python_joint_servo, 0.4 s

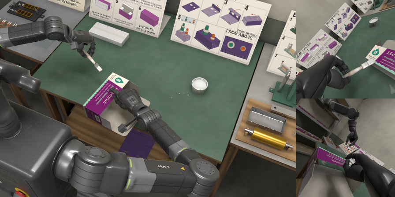R joints 52 58 -79 114 65 -6 -4, 428 -76 891, 29 48 -83, 45 70 56, 0, tips 32 78 95, 28 110 121, 5 40 64, -10 38 59, -22 37 54. L joints 79 43 -76 100 62 -64 33, 543 140 974, 1 0 -100, -90 43 -1, 8, tips 15 -35 124, 24 -58 126, 6 -58 125, -10 -42 56, -22 -42 51. Torso joints 310. Base. Camera -232 -493 1976, 54 24 -81, 42 -91 1
right.servo_j([0.900, 1.010, -1.387, 1.997, 1.138, -0.108, -0.063])
right.gripper.move(0.000)
right.move_thumb(0.032, 0.078, 0.095)
right.move_index(0.028, 0.110, 0.121)
right.move_middle(0.005, 0.040, 0.064)
right.move_ring(-0.010, 0.038, 0.059)
right.move_little(-0.022, 0.037, 0.054)
left.servo_j([1.375, 0.759, -1.330, 1.751, 1.079, -1.124, 0.583])
left.gripper.move(0.008)
left.move_thumb(0.015, -0.035, 0.124)
left.move_index(0.024, -0.058, 0.126)
left.move_middle(0.006, -0.058, 0.125)
left.move_ring(-0.010, -0.042, 0.056)
left.move_little(-0.022, -0.042, 0.051)
torso.move(0.310)
base.move(0.000, 0.000, 0.000)

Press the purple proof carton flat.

right.servo_j([0.563, 0.882, -0.899, 2.150, 0.678, -0.647, 0.404])
right.move_thumb(0.033, 0.078, 0.095)
left.servo_j([1.374, 0.758, -1.329, 1.750, 1.078, -1.124, 0.583])
left.gripper.move(0.000)
left.move_thumb(0.015, -0.046, 0.121)
left.move_index(0.023, -0.054, 0.124)
left.move_middle(0.006, -0.052, 0.122)
left.move_ring(-0.011, -0.042, 0.057)
left.move_little(-0.021, -0.041, 0.051)
